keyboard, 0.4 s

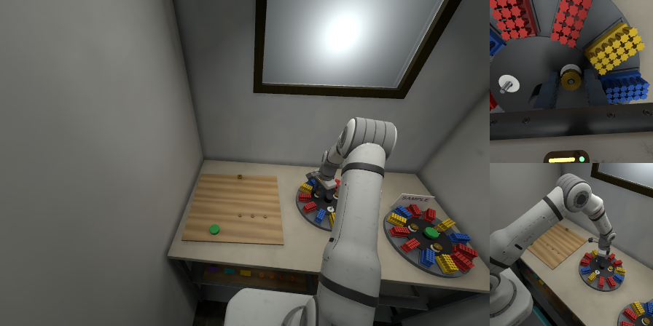R 368 754 605, 0 100 1, -35 -1 94, 34. Base. Camera 807, 0 67 74, 100 0 0

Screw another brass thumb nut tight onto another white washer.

> q13 x15
